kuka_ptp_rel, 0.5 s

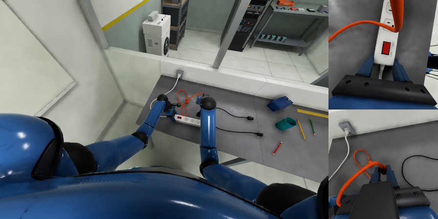R joints -9 11 110 -11 -77 13, 633 -170 192, 71 -7 -70, -10 -100 0, 21. L joints -13 23 70 28 -89 98, 553 3 22, -5 -47 -88, -100 9 0, 52. Torso joints 757. Base. Camera 100 12 810, 54 10 -83, 17 -98 0

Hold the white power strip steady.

R: PTP_REL {A1 -5.76, A2 -13.89, A3 3.42, A4 -4.96, A5 9.00, A6 7.83}
R: GRIP(0.1)
L: PTP_REL {A1 0.00, A2 0.03, A3 -0.07, A4 0.00, A5 0.02, A6 -0.02}
L: GRIP(41.7)
